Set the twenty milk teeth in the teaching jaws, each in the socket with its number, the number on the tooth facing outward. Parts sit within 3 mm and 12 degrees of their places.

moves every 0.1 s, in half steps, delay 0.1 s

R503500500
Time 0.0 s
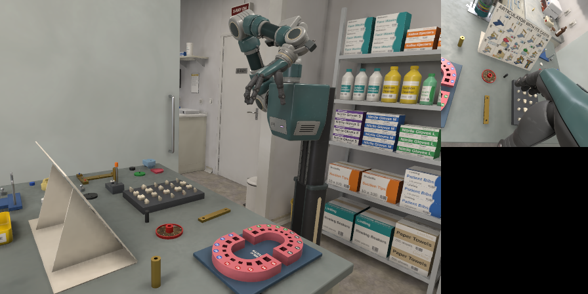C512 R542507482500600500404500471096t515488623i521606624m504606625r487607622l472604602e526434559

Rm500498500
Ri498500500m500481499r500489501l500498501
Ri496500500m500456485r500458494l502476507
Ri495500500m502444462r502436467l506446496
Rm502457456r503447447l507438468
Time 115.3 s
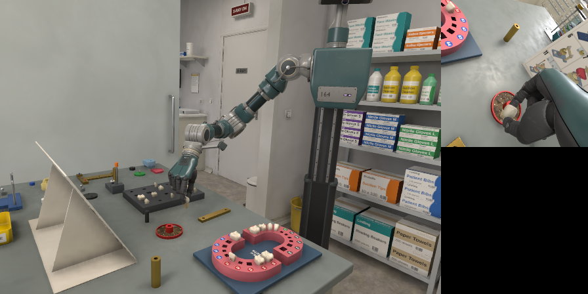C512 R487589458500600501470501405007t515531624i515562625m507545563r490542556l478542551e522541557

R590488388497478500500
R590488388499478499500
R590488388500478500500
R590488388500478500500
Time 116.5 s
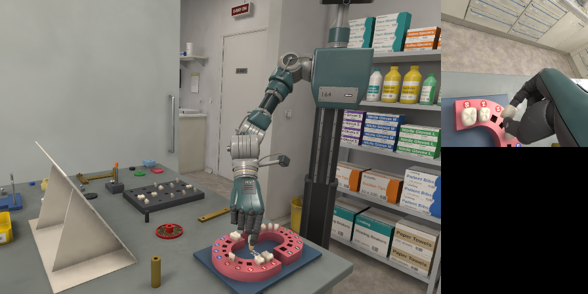C512 R527588406500600500503500400007t515531624i515562625m507545563r490542556l478542551e535542511

hold
hold
R501510499
R500522497501500501500
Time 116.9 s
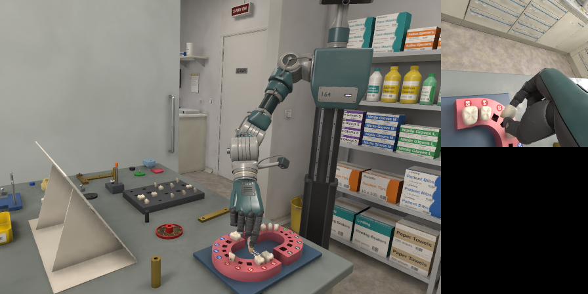C512 R527588406500600500503500400007t515531624i515562625m507545563r490542556l478542551e535542511

R501530499
R501532499
R503532500
R503530500
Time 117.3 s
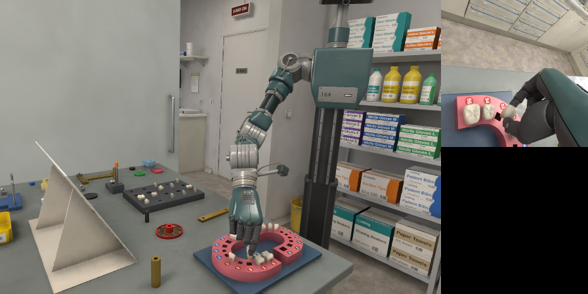C512 R526595405499600501503501400007t515531624i515562625m507545563r490542556l478542551e536543510

R503526503
R503520503
R503512503
R501508501
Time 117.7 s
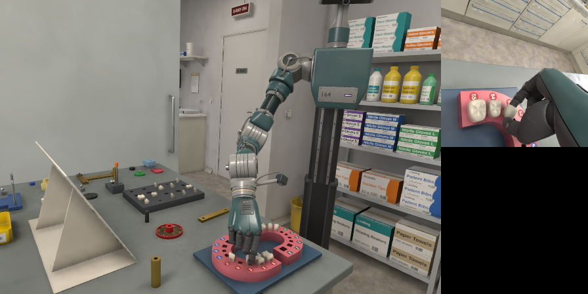C512 R526600405499600501503501400007t515531624i515562625m507545563r490542556l478542551e537543510

hold
hold
hold
hold
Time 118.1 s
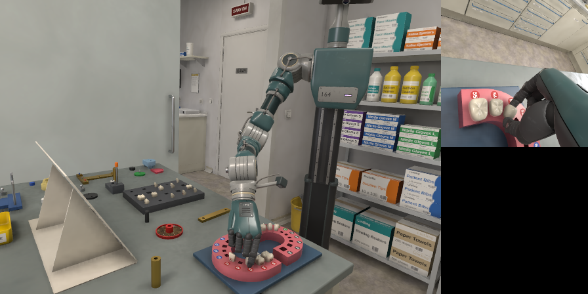C512 R526601405499600501503501400007t515531624i515562625m507545563r490542556l478542551e537543510

hold
Rt500506499r500501500
hold
hold
R503498503t500503499i501497499
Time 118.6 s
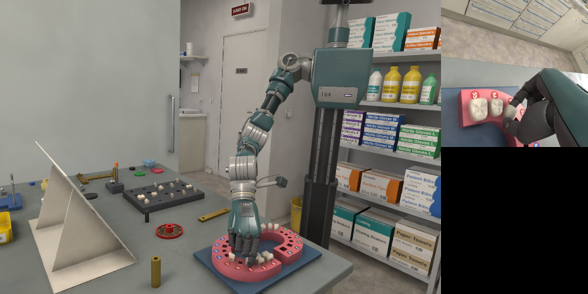C512 R526601405499600501503501400008t515531624i515562625m507545563r490543556l478542551e537543510

R503496503t500500499i500501500r500499500
Rt500499500
Rt500498500i500501500
R501498501t500498500i500502500
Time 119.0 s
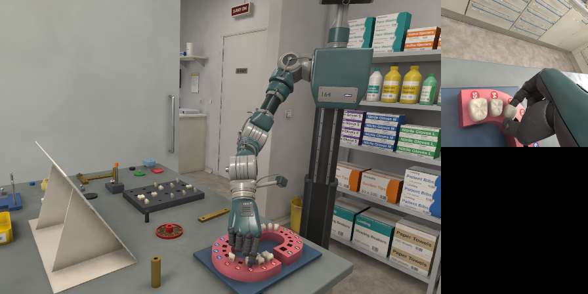C512 R526600405499600501503501400010t515530624i515564625m507545563r490542556l478542551e537543510

R501494501t500498500i500502500
R501480501i500502500m500500501
R500462506t501498500i500502500m500499505r500499502l500499501
R489446527i500502500m500498507r500498506l500498505
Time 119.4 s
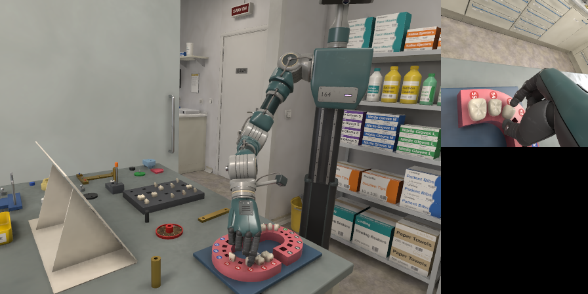C512 R526596406499600501503501400013t515527624i515566625m507545564r490542556l478541551e536543511

R474438554m500498508r500499505l500499504
R455450586500502500500m499500506l501499506
R443470609500504500500t500499500i500501500m499500504r500500502
R438486621500508500500t500499501r500500502l501499504
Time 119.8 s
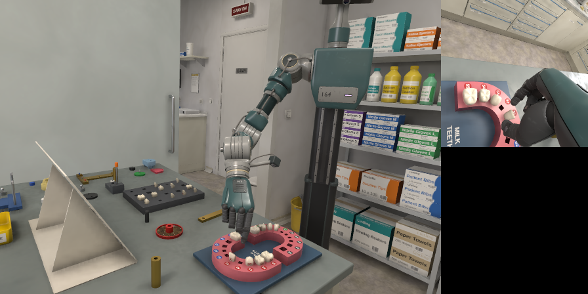C512 R519587418499600500502500400014t515526624i515568625m506543572r490541561l478540556e528544526

R440492623500514500500m500500502r500500502l500500502
R441496621500520500500r500500502e482494613
R441498621501524499500r500500502e490490611
R443500623503526500500r500500502
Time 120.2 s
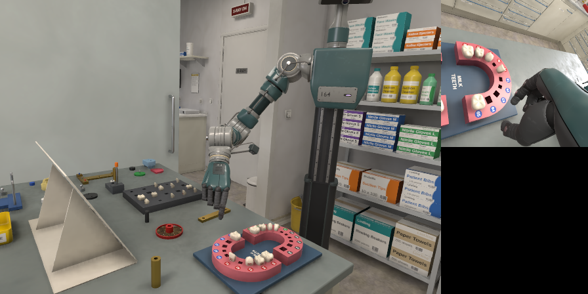C512 R506586444499600500490500400016t515525625i516569625m506543574r490541564l478539559e524543551

R443500623501526501500
R445502623500528500500
R447504624500530500500
R448506626500534500500
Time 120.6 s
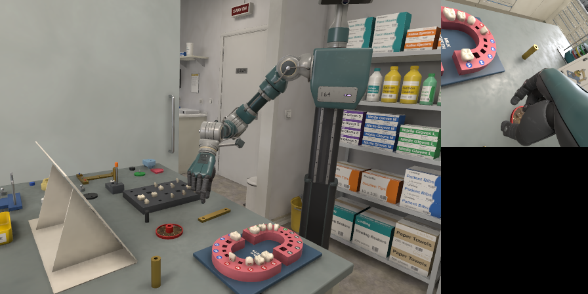C512 R492586473500600500468500405016t515525625i516569625m506543574r490541566l478539559e525538574

R448508626500536500500e541484588
R451510626500536500500e550488577
R452510624500538500500
R454514626500542500500
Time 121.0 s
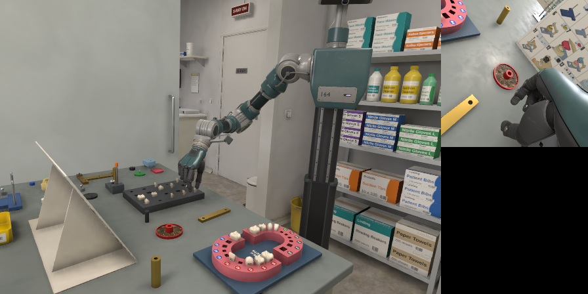C512 R482588496500600499447499415016t515525625i516569625m506543574r490541566l478539559e535535591

R458518622500542500500
R470522602503538500500
R479524574503530500500
R489526538500518500500
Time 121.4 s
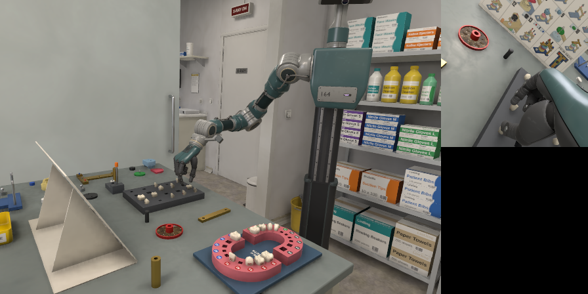C512 R475591520500600500425500434016t515525625i516569625m506543574r490541566l478539559e547535598

R497526511
R503518497
hold
hold
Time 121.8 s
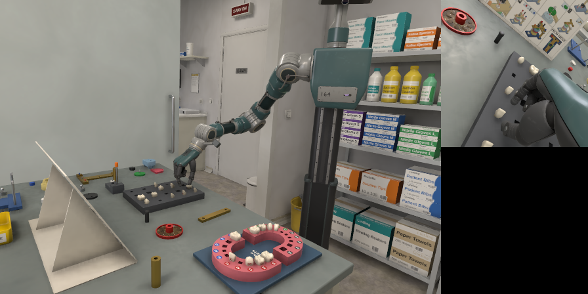C512 R474596523500600499422499437016t515525625i516569625m506543574r490541566l478539559e549537598

hold
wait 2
R500500497
hold
hold
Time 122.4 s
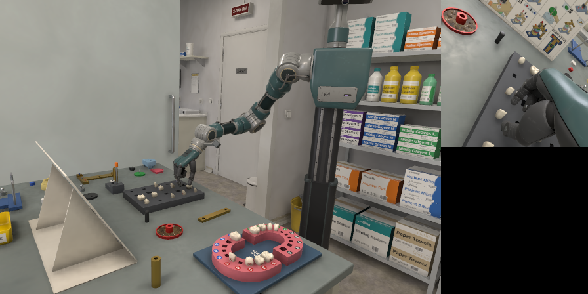C512 R473596523500600499422499437016t515525625i516569625m506543574r490541566l478539559e548537598

hold
R503514497503500500500
R503528494504500499500
R502534496504500499500
R502530496
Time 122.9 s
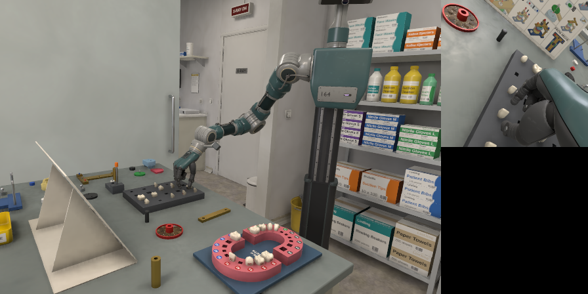C512 R474600522501600502422501437016t515525625i516569625m506543574r490541566l478539559e548538596

R501524499
R501514499
R503506500
R503502500
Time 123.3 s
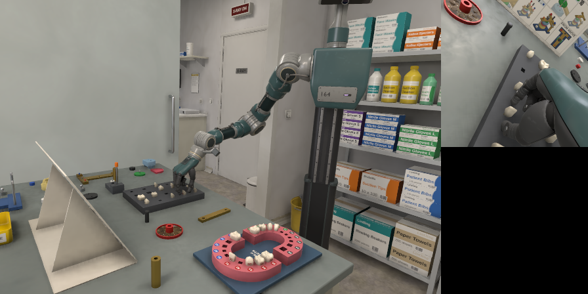C512 R474604522500600502422502437015t515525625i516569625m506543574r490541566l478539559e548539594

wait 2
R501500499t500505500i500497500
hold
R500500497t500506500i500497501
Rt500506499i500496500
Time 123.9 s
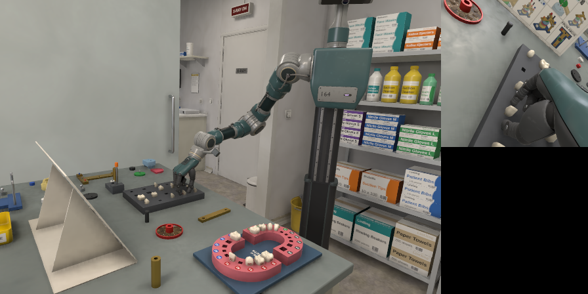C512 R474604522501600502422502437011t515529625i516567625m506543574r490541566l478539559e548539594

Rt500505500i500496500
Rt500505500i500494500
Ri500495500
Rt500505500i500494500
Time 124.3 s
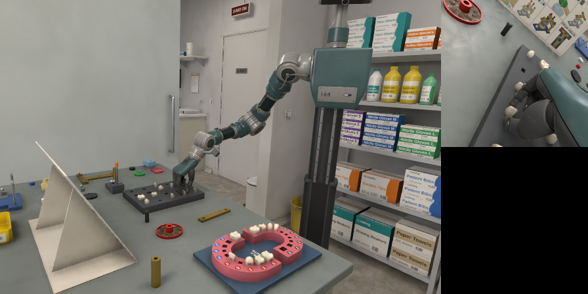C512 R473604522500600502422501437003t515535625i516561626m506543574r490541566l478539559e548539594

Rt500501500i501493500
Rt500504499i501496499
Rt500508497i501492497m500500498r500500498l501500498
Rt501511496i501492496m500500497r500500497
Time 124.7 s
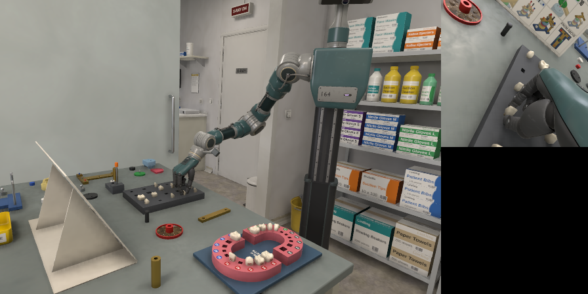C512 R473604522500600502422501437001t515535625i516559626m506543574r490541566l478539559e548539594

R503494500t501511497i501490497l501501497
R503480500m500500497r500500497
R501456499m500500497r500500497l501500498
R504434499m500500497l500500498
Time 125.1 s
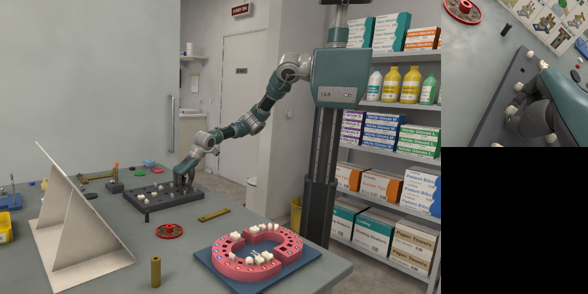C512 R473601522501600502422502437000t515536625i516560626m506544571r490541562l479540556e548538596

R515434472500498500500m500500497r500500497l500500498
R535458426500494500500
R549480385500488500500m500500497r500501497l500501498
R556492370500484500500
